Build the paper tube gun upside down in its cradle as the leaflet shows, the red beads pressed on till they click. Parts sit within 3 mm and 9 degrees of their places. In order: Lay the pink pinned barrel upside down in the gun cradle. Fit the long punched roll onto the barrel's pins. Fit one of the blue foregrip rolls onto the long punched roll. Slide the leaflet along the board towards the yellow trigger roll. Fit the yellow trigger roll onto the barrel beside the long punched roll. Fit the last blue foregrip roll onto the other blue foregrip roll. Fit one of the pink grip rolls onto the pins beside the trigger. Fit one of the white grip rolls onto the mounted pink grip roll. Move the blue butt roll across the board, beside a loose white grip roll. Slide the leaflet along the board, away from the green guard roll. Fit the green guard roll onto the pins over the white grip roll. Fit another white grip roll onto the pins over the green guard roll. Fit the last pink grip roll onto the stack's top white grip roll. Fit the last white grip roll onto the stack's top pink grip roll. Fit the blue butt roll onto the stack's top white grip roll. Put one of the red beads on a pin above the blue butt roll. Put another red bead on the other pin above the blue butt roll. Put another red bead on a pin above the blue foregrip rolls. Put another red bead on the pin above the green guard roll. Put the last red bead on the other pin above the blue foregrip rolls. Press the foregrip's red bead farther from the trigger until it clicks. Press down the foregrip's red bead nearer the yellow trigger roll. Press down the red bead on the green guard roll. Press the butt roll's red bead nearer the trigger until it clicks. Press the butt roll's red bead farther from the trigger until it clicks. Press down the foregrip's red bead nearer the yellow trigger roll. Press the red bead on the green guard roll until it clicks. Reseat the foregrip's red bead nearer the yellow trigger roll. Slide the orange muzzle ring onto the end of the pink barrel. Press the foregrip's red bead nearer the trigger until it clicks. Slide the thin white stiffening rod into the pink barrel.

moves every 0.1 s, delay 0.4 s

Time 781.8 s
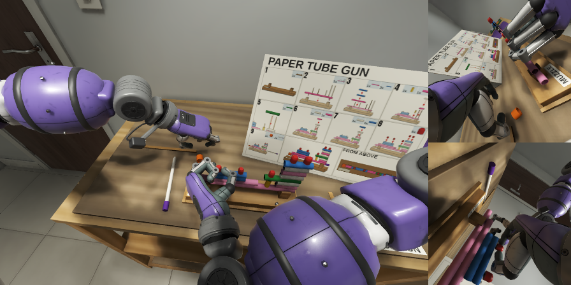C546 R503576308545506589411496545008t518530606i519561608m506544565r490542558e569544272 L488591333504596528400505494021t517478606i517428608m506456574r490460566e394534296 E528546

R496486503484508519500 L500520501
R496488503484508520500e499509498 L499515500500499500500
R497489503485508521500e499510498 L500509499
R497490503487508521500e498512498
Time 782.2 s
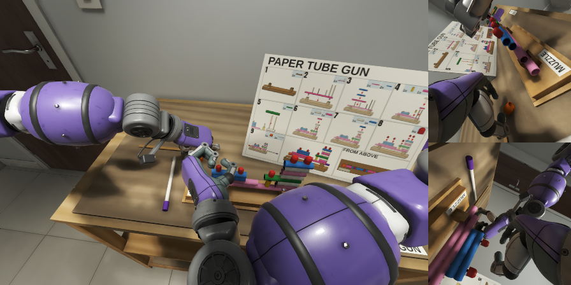C546 R502569308548521585414492550010t518529607i518565608m506543573r490540565e571543271 L488599334497593536400501491021t517478606i517428608m506456574r490460566e395537297 E528546

R497491504488508522500e498515497
R498492504490508523500e499516495
R498494503491508523500e500517494
R499495503492508523500
